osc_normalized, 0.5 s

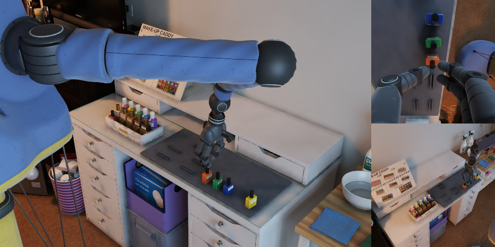R 591 -416 125, -1 14 -99, -98 19 3, 15, tips 0 -20 177, 15 18 178, -15 18 178. Base. Camera -639 -1132 1136, 71 48 -51, 55 -83 -1

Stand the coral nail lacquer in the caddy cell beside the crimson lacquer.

[0.004, 0.003, -0.085, 0.000, 0.001, 0.007, 0.75, 0.000, -0.011, -0.001, 0.000, 0.015, -0.001, 0.000, 0.012, 0.002, 0.000, 0.000, 0.000]
